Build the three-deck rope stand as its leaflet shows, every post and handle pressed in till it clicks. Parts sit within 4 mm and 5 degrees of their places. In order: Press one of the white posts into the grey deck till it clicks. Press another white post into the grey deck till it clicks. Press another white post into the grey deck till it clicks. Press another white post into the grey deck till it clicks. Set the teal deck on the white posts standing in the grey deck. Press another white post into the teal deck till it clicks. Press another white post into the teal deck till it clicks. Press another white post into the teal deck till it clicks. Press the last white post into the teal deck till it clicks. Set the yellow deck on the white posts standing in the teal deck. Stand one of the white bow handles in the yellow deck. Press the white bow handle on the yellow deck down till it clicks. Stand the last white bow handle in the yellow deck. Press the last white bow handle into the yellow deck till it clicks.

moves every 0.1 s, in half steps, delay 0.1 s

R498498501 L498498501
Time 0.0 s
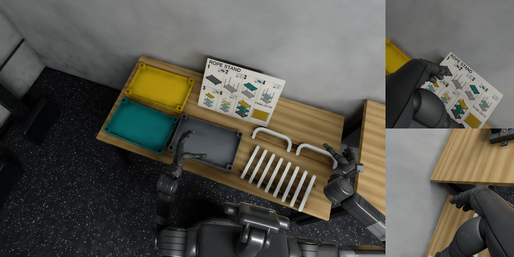C566 R646760346487533594593536501096t515488623i521606624m504606625r487607622l472604602e680748246 L507780356585522548546513412096t515512623i521394624m504394625r487393622l472396602e468835262

Lm500502500
Li498500500m500519499r500511501l500502501
R497498499 L497500499i496500500m500544485r500542494l502524507
Li495500500m502554462r502563467l506554496
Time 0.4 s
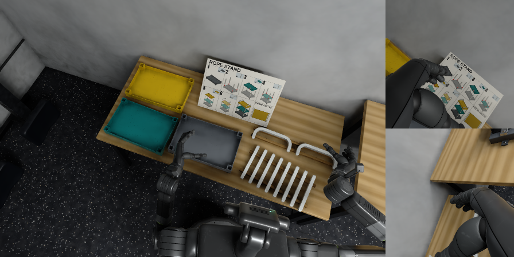C566 R646760346487533594593536501096t515488623i521606624m504606625r487607622l472604602e680748246 L507780356585522548546513412096t515512623i520394624m504407625r487402622l472398604e468835262

Lm502539457r503549448l507560468
Li498500500m502516470l505537455
Ll501510466
Lm500501494
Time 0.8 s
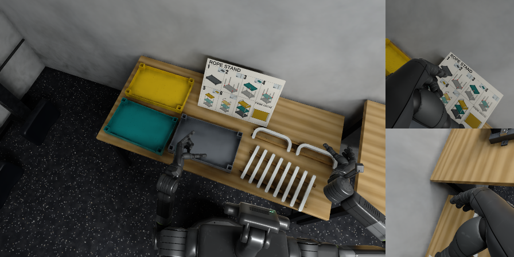C566 R646760346487533594593536501096t515488623i521606624m504606625r487607622l472604602e680748246 L507780356585522548546513412071t515512623i516395624m506456579r490460572l479463569e468835262

Lm500500496r500500498l500498495
Rm500498500 Lr500499496l501499497
Ri498500500m500481499r500489501l500498501
Ri496500500m500456485r500458494l502476507 Lr500500498l500500499
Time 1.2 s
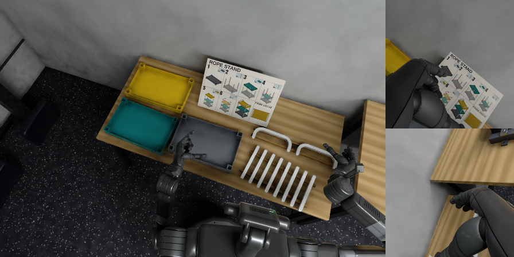C566 R646760346487533594593536501096t515488623i521606624m504604625r487606622l472604602e680748246 L507780356585522548546513412072t515512623i515394624m506456575r490460568l479461560e468835262

Ri495500500m502446462r502437467l506446496 Lr500500499
Rm502461457r503451448l507440468
Ri498500500m502484470l505463455
Rl501490466
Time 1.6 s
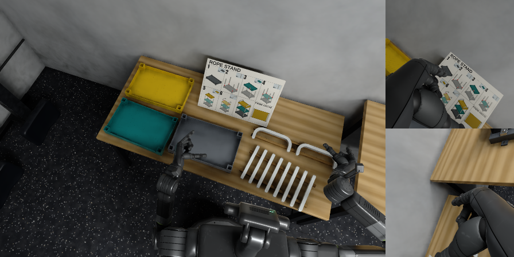C566 R646760346487533594593536501072t515488623i516604624m506545584r490540580l478540585e680748246 L507780356585522548546513412072t515512623i515394624m506456575r490460566l479461560e468835262

Rm500499494
Rm500500496r500500498l500502495
Rm500500497r500501496l501501497e499488496
Rr500501496e495466491
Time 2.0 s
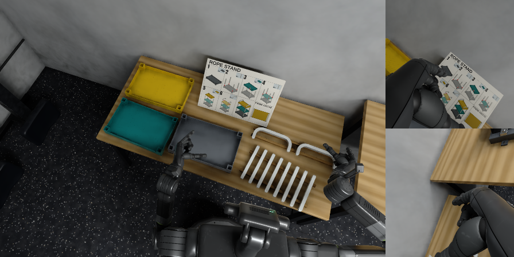C566 R646760346487533594593536501072t515488623i515606624m506544575r490539569l478539561e680748246 L507780356585522548546513412072t515512623i515394624m506456575r490460566l479461560e468835262

Rr500500498l500500499e490442484
Rr500500499e485428482
Re479420484
Re476418485
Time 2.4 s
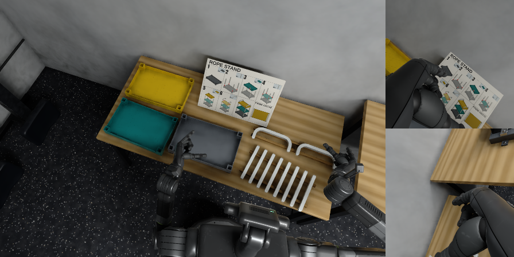C566 R647760346487532594593536501072t515488623i515606624m506544574r490540566l479539560e678738243 L507780356585522548546513412072t515512623i515394624m506456575r490460566l479461560e468835263

Re470418487
Re464418489
R499500503501500502500t500505501i500496501e473440495 Lt500495501i500504501
R497504510505500509500t500510502i500490502e494482500 Lt500490502i500510502
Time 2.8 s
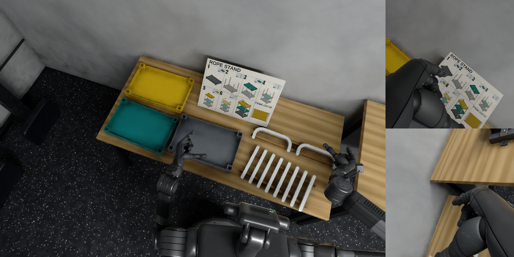C566 R646760346487532594593536501071t515488623i515605624m506544574r490540566l479539560e672721241 L507780356585522548546513412071t515512623i515395624m506456575r490460566l479461560e468835262

R497510522514500521500t500512501i500489501 Lt500488501i500512501
R499520539523498536500t500513500i500487500 Lt500487500i500513500
R498526549531498546500t500510500i500489500 Lt500490500i500511500
R495528553531498553500t500511500i500488500 Lt500489500i500512500
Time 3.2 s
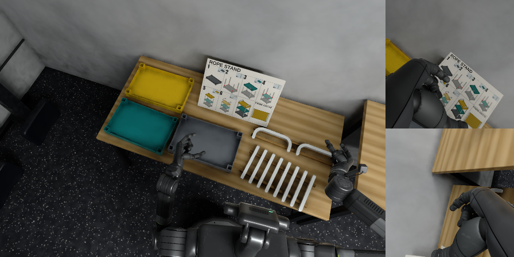C566 R646762352482518597585552507048t515503625i515589625m506544574r490540566l479539560e675725242 L506780356585522548546513412048t515496625i515411625m506456575r490460566l479461560e468835262

R492526549529498553500t500512500i500488500 Lt500488500i500512500
R491524546526496550500t500511500i500488500 Lt500489500i500512500
R490524544524494551500t500509500i500488500 Lt500491500i500512500
R488522543521494552500t500509500i500495500 Lt500491500i500505500
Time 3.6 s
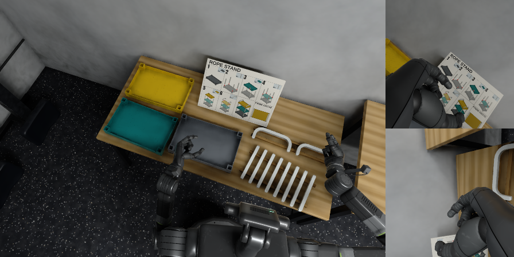C566 R645767362478490597561577521027t515517625i515574626m506544574r490540566l479539560e680752247 L507780356585522548546513412027t515483625i515426626m506456575r490460566l479461560e468835262

R487520541519492553500t500501500 Lt500491500i500505500
R484522540516490556500t501511498i501486497m500500499r500500499l500500499e484590516 Lt501491498i501512497m500500499r500500499l500500499
R483520536514490557500t500501500i500498500m501500500r499500500l501500500e482572515 Lt500499500i500502500m500500499r499500500l501500500
R480518533510488558500t500509498i500493498m500500499r500500499 Lt500496499i500504499r499500500
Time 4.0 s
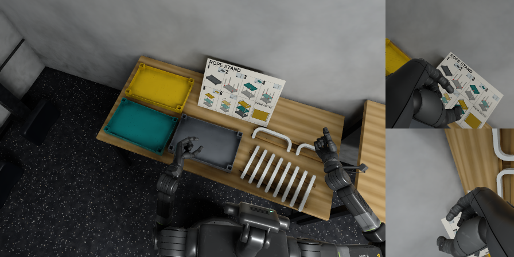C566 R643771370481470593526590534013t516526624i516564624m506544574r490540566l479539559e678774250 L507780356585522548546513412011t516472624i516437624m506456574r490460566l479461559e468835262

R476516528509486561500t499499500i499505501m500500501r500500501 Lt501479494i502518494m500500498r500500498l500500498
R474518522505484562500 Lt500498500i500501500m500500501r501500500l500501500
R471514514501482561500 Lt499506501i498492502l500500501
R468510505495480559500e504490501 Lt499511503i498487504r500500501l500500501
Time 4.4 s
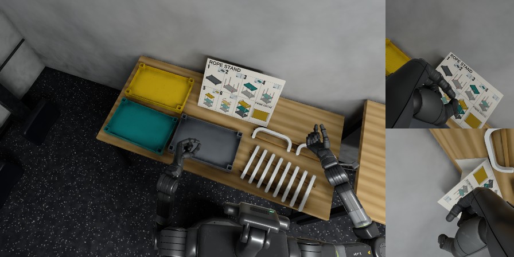C566 R638775376487458590482590539014t515526624i515567625m506544575r490540567l479539560e674786253 L507780356585522548546513412000t516464622i516443623m506456574r490460565l479461559e468835262

R463508496491480558500r500500499e510474499
R460508489488480555500e514464497
R457510486486482551500e515458499 Lt500501500
R459516487485484548500e511462502
